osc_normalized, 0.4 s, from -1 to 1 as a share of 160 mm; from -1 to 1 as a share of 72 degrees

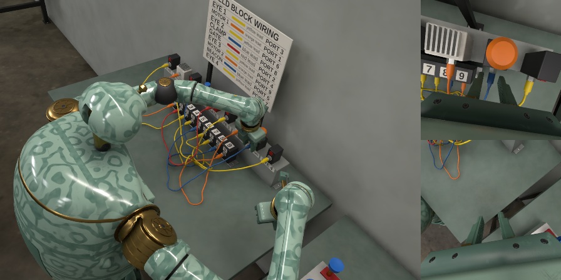R 417 -319 1071, 16 30 -94, 89 -45 1, 32. L 634 -19 985, 23 2 -97, 1 -100 -1, 32. Base. Camera -124 -601 1937, 48 51 -71, 80 -60 12

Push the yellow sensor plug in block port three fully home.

[0.000, 0.000, 0.000, 0.000, 0.000, 0.000, 0.42, -0.357, 0.220, 0.202, 0.001, -0.028, 0.000, 0.42, 0.000, 0.000, 0.000]
